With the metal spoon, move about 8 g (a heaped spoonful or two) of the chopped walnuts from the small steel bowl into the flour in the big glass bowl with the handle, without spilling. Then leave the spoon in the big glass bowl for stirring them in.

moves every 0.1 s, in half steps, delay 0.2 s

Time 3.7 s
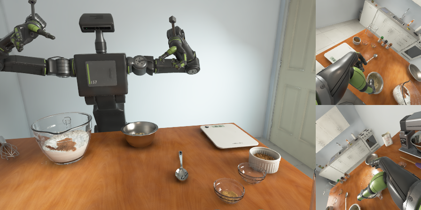C517 R389489444578540453444513418096t515488623i521606624m504606625r487607622l472604602e303510490 L515520457437557448424466555029t516484608i516425608m506456574r490460566l478461559e552529554

L525578432524494493500t500497499i500504500
L519578431523492487500
L514580432523492483500
L508578434525490479500t501498500
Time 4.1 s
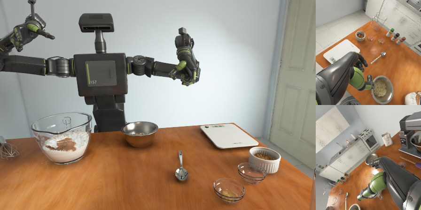C517 R389489444578540453444513418096t515488623i521606624m504606625r487607622l472604602e303510490 L522538443441568458421460546017t517476606i517432608m506456574r490460566l478461559e549539535

L505578437526488477500t500499500i500502499
L499578438525488475500t500495499i501507498m500500498r500500498l501499498
L497576442524488472500t500499500i500502500m500500501r500500499l501500500
L495574445524486472500i500498501m500500501r500500501l500500501
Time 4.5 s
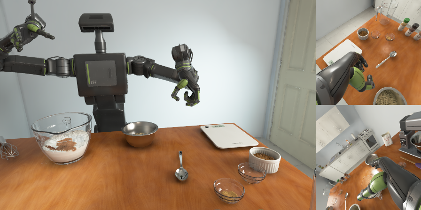C517 R389489444578540453444513418096t515488623i521606624m504606625r487607622l472604602e303510490 L523557429455584469412465534014t517475606i518435607m506456573r490460566l479461559e541544517

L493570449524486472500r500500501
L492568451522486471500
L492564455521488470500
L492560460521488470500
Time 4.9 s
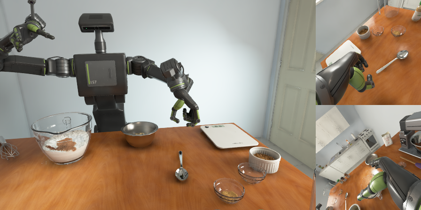C517 R389489444578540452444513418096t515488623i521606624m504606625r487607622l472604602e303510490 L522571419473594481405477522014t517474606i518433608m506457574r490460566l478461560e533546505

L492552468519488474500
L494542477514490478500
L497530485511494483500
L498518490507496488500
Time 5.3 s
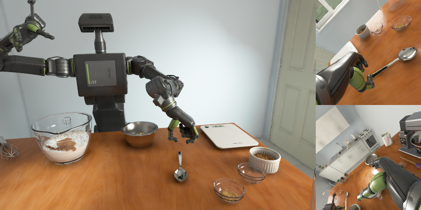C517 R389489444578540453444513418096t515488623i521606624m504606625r487607622l472604602e303510490 L521586410495600497401495511015t517474606i518433608m506456574r490460566l478461560e516546489

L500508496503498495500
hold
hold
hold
